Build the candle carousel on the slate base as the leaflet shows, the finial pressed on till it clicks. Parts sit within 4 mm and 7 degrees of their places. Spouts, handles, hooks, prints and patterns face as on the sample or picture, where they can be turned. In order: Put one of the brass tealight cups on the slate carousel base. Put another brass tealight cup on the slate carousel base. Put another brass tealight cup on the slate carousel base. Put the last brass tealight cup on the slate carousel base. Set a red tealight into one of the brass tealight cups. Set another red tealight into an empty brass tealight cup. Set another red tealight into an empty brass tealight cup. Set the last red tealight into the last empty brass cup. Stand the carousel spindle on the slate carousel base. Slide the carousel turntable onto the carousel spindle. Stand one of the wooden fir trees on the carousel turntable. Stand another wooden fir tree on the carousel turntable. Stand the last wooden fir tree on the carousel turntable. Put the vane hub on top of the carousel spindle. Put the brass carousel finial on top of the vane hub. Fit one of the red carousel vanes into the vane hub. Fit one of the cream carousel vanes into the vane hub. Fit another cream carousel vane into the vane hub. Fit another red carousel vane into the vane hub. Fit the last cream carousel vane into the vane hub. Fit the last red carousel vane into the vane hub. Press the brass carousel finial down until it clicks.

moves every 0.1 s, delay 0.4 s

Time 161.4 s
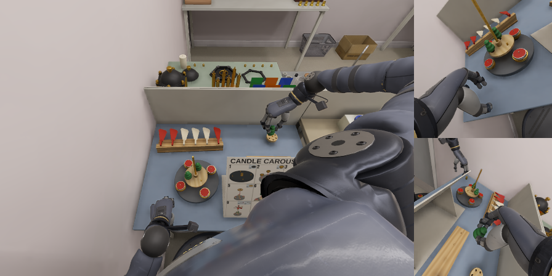C555 R563644362500598482400501503018t515530624i524561626m507563625r490542556l478542551e611550316 L466683286500600500518500402044t515483625i524424626m506424625r490460566l478461559e443632186 E465555

R458500498500518500500
R462500493500517500500
R466500489500516500500
R470499486500514500500t503514496m499493497r500501500
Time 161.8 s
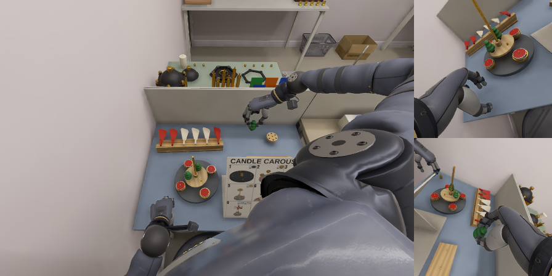C555 R545644367495598483405500530018t515530624i524561626m507563625r490542556l478542551e609553318 L466683286500600500518500402044t515483625i524424626m506424625r490460566l478461559e443632185 E465555

R474499484500513500500
R477500483500513500500
R479500480500512500500
R480500479500512500500
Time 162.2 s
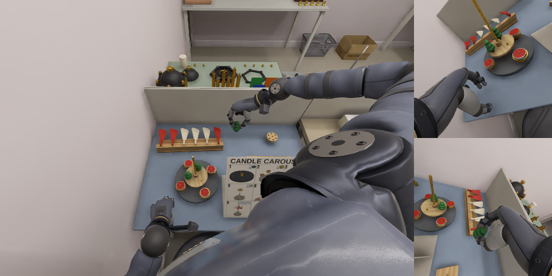C555 R529644364491598485414501552018t515530624i524561626m507563625r490542556l478542551e608555320 L466683286500600500518500402044t515483625i524424626m506424625r490460566l478461559e444632185 E465555

R480500478500513500500
R479501472500516500500
R477501466501518500500
R475503463501519500500e485527511
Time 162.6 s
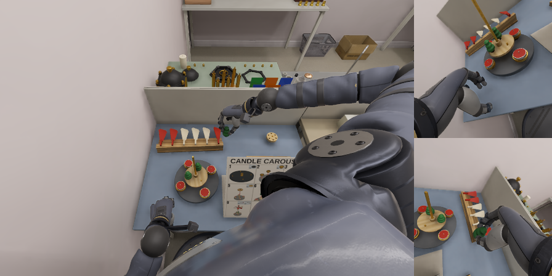C555 R520644357489598486423501564017t516530624i524561626m506563625r490543556l478542551e607556321 L466683286500600500518500402044t515483625i524424626m506424625r490460566l478461559e444632186 E465555

R475506463500519500500e478535513
R476511465500519501500e473544511
R479519466500519500500t501514496i498492497e468553506
R482527470500519500500e465556500
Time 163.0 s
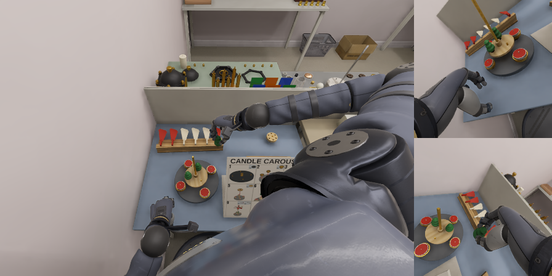C555 R511644345487599489439501580017t516530624i524561626m506563625r490543556l478542551e605562323 L466683286500600500518500402044t515483625i524424626m506424625r490460566l478461559e443632185 E465555

R485533475500519500500e465554493
R489538482500519499500e469548489
R493540488500518499500e474540486
R496536493500514499500e481529487
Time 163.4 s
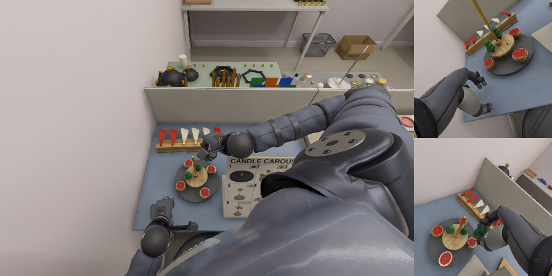C555 R500649330483598494464500593017t515530624i524561626m506563625r490543556l478542551e594580327 L466683286500600500518500402044t515483625i524424626m506424625r490460566l478461559e444632185 E465555

R499528496500510500500e488519489
R500517499501505500500
hold
R500501500500500500500
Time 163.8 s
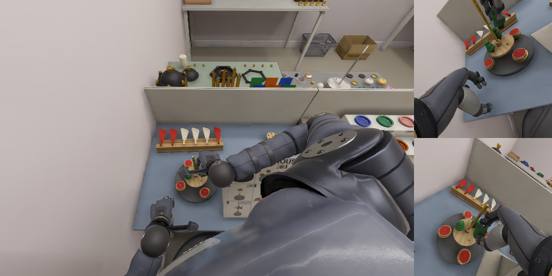C555 R495665322483598498491500600017t515530624i524561625m506563625r490543556l478542551e581601323 L466683286500600500518500402044t515483625i524424626m506424625r490460566l478461559e444632186 E465555

hold
hold
hold
hold
